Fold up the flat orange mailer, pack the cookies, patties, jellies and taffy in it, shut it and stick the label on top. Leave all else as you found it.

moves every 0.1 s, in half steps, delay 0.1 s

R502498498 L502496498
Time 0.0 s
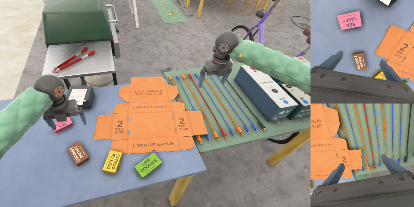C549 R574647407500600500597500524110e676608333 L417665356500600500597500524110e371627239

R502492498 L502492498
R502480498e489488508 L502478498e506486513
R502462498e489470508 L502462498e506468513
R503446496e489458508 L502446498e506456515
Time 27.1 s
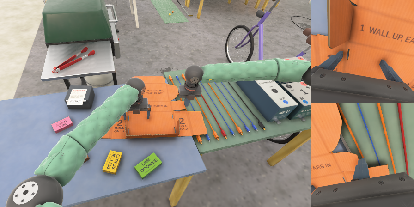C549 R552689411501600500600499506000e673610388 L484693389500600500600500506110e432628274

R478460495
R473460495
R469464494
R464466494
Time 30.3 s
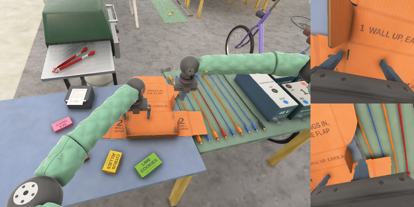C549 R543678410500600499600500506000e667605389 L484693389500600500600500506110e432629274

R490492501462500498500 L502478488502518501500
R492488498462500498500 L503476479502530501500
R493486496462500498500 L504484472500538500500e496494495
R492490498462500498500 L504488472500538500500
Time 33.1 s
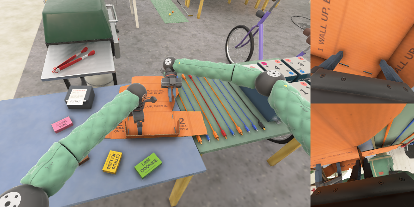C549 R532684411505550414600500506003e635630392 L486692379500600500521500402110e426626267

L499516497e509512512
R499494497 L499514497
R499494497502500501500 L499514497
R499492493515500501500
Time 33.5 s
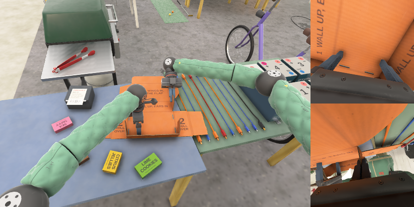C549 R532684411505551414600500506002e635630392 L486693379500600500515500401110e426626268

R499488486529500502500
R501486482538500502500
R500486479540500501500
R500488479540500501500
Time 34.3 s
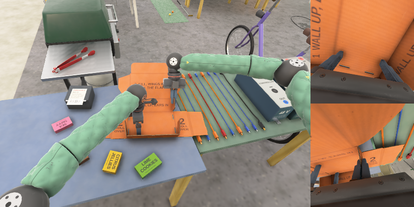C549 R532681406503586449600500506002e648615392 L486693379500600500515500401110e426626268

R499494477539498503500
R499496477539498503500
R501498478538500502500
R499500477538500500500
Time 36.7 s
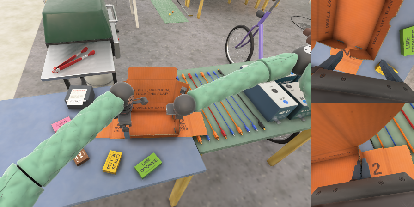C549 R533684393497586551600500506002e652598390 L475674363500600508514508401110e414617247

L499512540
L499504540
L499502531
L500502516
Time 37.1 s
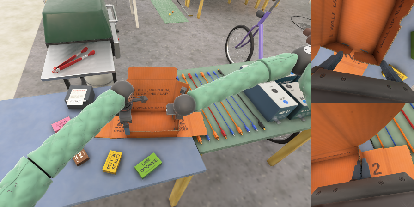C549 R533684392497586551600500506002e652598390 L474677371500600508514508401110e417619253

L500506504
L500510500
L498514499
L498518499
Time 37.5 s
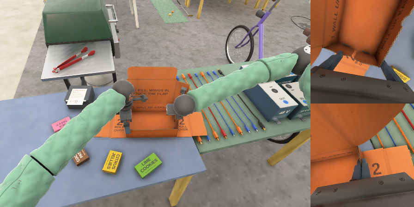C549 R533684392497586552600500506002e652598390 L474678372500600509514509401110e418620254

L500518500
hold
L501516498496500500500
L499514497
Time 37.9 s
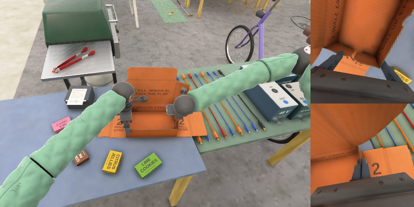C549 R533684392497586552600500506002e651598390 L474678372499599511514511402110e417621254

R500510500496500500523
R501508498
R500498491496502500500 L501512498
R502454471
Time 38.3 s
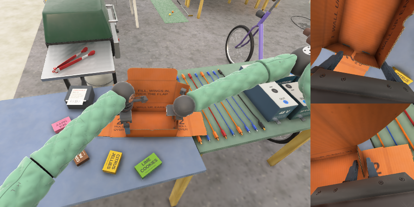C549 R533686392497586550600500506025e651599390 L474679372499599512514512402110e417621253

R509420455
R535418460489500499500
R565442472478500499500e577480485
R595468493469500499500e607500479
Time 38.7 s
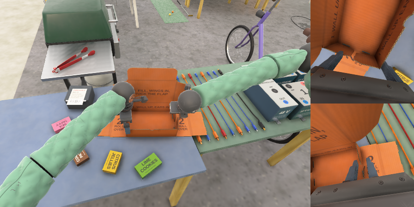C549 R537673385498589546600500505025e655594389 L474679373499599512514512402110e417621254

R608486502464500499500
R614494508461500497500
R617498507461500497500
R613504507462500498500
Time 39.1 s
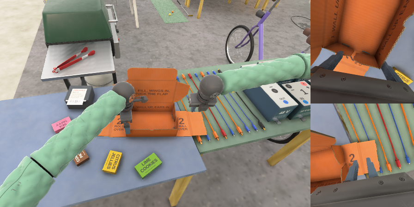C549 R559670386498597522600500505025e681595383 L474679373499599512514512402110e417621253

R606516506463500496500e594534462
R572548503474500497500e555530478
R534572500488500498500
R512560500
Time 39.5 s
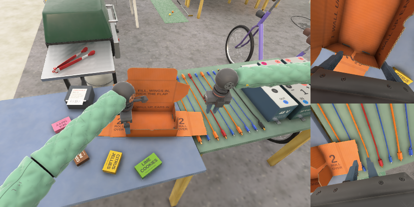C549 R578679387500600500600500506025e702604375 L474679373499599512514512402110e417621253

R503528499
R501504498
hold
R499498497
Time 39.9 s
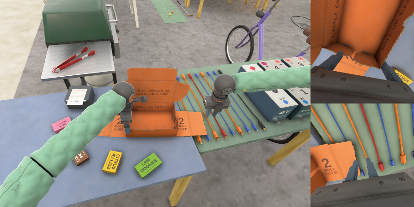C549 R579683387500600500600500505025e702606375 L474679373499599512514512402110e417621253

hold
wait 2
R494520499500502500475 L501512494494500499496
R487542500500504500500
R489550499500504500500 L500514496
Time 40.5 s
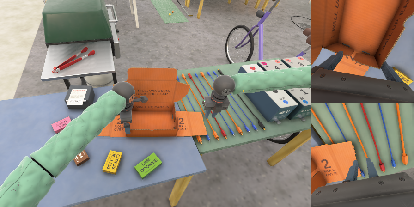C549 R578686387500600500600500505019e702606376 L474679373499599512514512402110e417621253

R495540497 L499518497
R497536496e484508509
R494534499
R489522499
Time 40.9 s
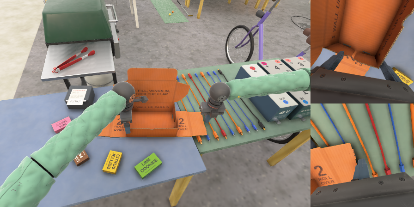C549 R577695387500600500600500503000e699609378 L474679373499599512514512402106e417621253

R488508498
R489494499
R492486498
R492478498
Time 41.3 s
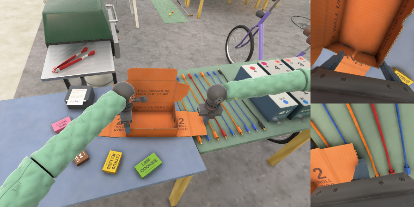C549 R575697387500600500600500503000e696609379 L474679373499599512514512402106e417621253

R490472497
R488464498
R488458498
R488454498
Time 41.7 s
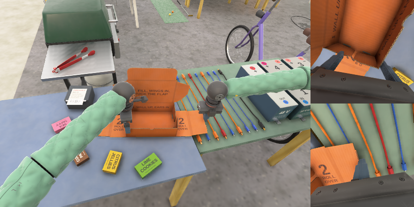C549 R574691387500600500600500503000e696608379 L474679373499599512514513402106e417621253

R483456498
R479456497e477482508
R472458496e474480511
R468460496e468482512
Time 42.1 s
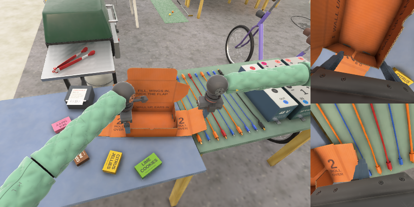C549 R571683387500600500600500503000e694605379 L474679373499599513514513402106e417621253

R462462498e465486515
R461472497e462488516
R459484496501500503500e462492516
R456508497500500513500
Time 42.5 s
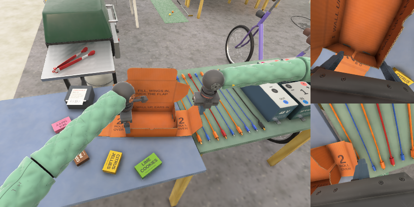C549 R563677387500600500600500503000e689601381 L474679373499599513514513402106e417621253

R458526498499500522500
R474526497498500520500
R486512497
R495502497
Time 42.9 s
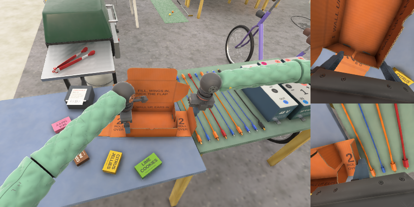C549 R557681387488599499599512503000e687604382 L474679373499599513514513402106e417621253

hold
hold
hold
R504486497501500514540
R508472498501500528540
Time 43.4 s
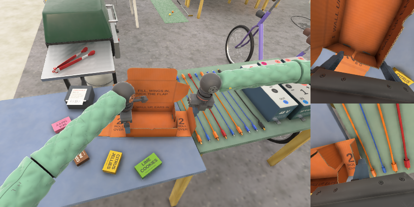C549 R556681386488599499599512503000e687604382 L474679373499599513514513402106e417621253

R498462499506498535540
R475460500515498535540
R442464498520498534533e497504501
R420472497522496530500e469500515
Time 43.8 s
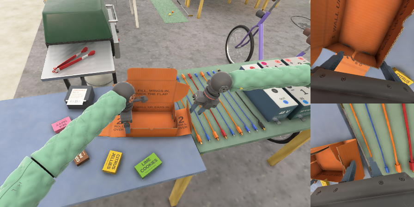C549 R555675387467594504594533505046e698607378 L474679373498599512514513402106e417621253

R414488499523496524500e451502523
R421498498526496519500
R431508497527498508500
R434508496528502499500
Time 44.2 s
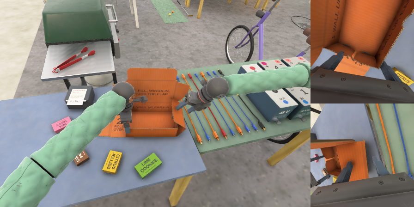C549 R539672387451585518587547514060e691607381 L474679373499599513514513402106e417621253

R446512495525506488500
R459516496523508478500
R477520496522512473500
R489522494519514469500e400476521
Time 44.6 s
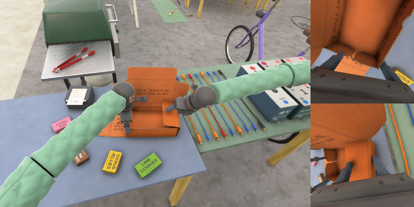C549 R529675386457583534590539519061e675606387 L474679373499599513514513402106e417621254

R501526494515516467500
R507528495512518466500 L501518494
R515532494507518467500
R521534495503516470500 L501518494
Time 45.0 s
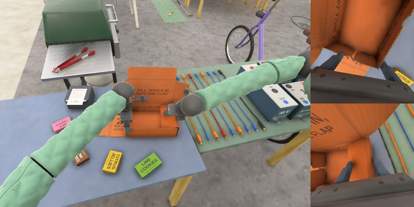C549 R528680386479585548598517512060e657601390 L474679373499599513514513402106e417621254

R524532497500512479500
R522528498500508487500
R516518500
R510510499500502496500
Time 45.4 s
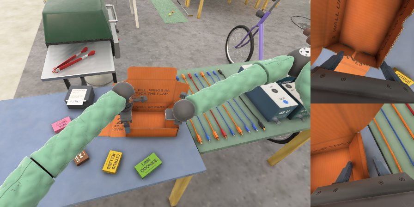C549 R531686385496587550600502504060e649601391 L474679373499599513514513402106e417621254

hold
hold
hold
R501498498501500498460 L501508494
R501498498501498498460 L501498494
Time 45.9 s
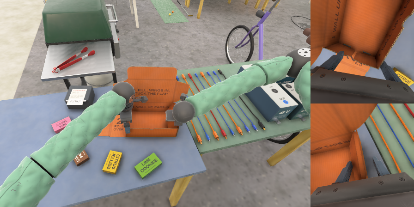C549 R532687385498587550600501503060e649602391 L474679373499599513514513402107e417621253

R501496498500498500460 L501498494
R501492498500500500460
R502488496500502500478 L501500494
R502490496
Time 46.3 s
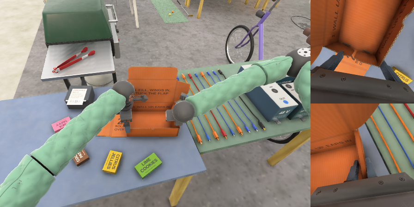C549 R532687385498587550600500503017e649601391 L474678373499599511514511402106e418620254

R499492497
R498496499
R498508499500498500497
R499522497
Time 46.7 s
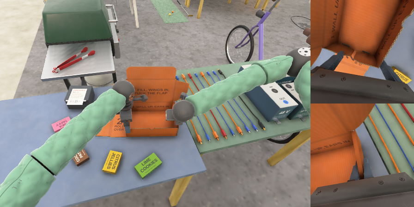C549 R533687385499587550600499503009e649601391 L474678373499600510514510402106e418620254

R499526497
R500530496 L499496497
R500538496500500500500 L489466503498496499500e504484509
R501540498 L478436506498490499500
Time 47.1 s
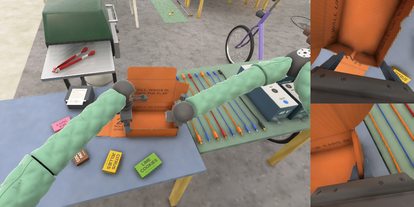C549 R532689385498587550600500503010e649602391 L474678373499600509514509401106e418620255

R500538500500500500507 L466440509498478499500
R500542500 L462472507498470499500
L472494505498478499500
R501536503
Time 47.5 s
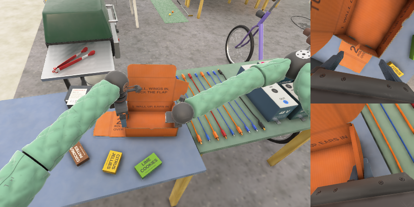C549 R532691385499588547600500503010e648604392 L468669374499600508530508405106e418615254

hold
hold
hold
hold
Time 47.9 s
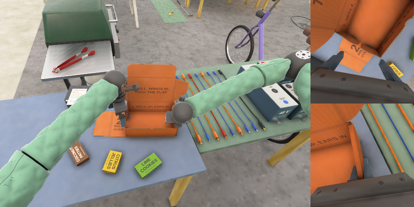C549 R532691384499589546600500503009e648604391 L467669374499600508531508405106e418616254

R502522505511498501490 L483498502500484500460
R502514505e484502500 L468498505499468497460
R502512505e484502500 L459498505499462497460
L459496505499462497460
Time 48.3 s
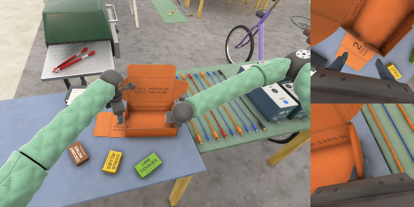C549 R532691384498589546600500504009e649604391 L463669375499600507544507411072e418616254

L459494505498460499460e503498504
L459496505498460499500e503500506
R502510505512502500500 L460496506498462499500e504504509
Re480512503 L459498505498462499500e504506509
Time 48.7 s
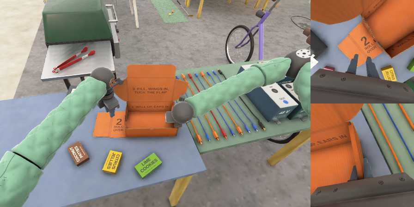C549 R532691384498589546600500504009e649603391 L454669377498600505567505426025e417615253

L459498505498462499500e506502510
L459502505498462499500
L459494507498462499500
L460496506499462497500
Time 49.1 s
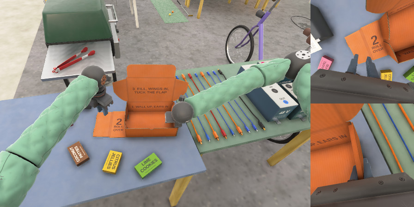C549 R532691384498589546600500504009e649604391 L445669378498600503585503447025e417615253

L458500507499462497500
R503512504 L458500507498462499500
L460500506498462499500
L460502506498462499500e507504515
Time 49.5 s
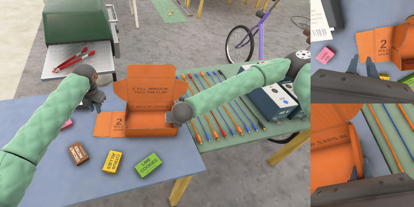C549 R532691384498589546600500504009e649604391 L437669380499600502596502473025e417616254

L460510506498462499500e510506519
L462520507498464499500
L471556503498472499500
L485570503500484500500
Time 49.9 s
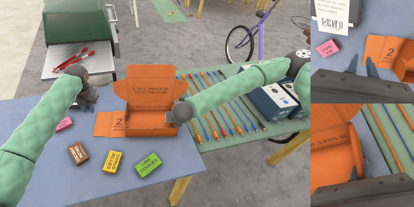C549 R532691384498589546600500504009e649603391 L429673381500600500600500498025e418616255

L496558500
L498524499
L501504498
hold
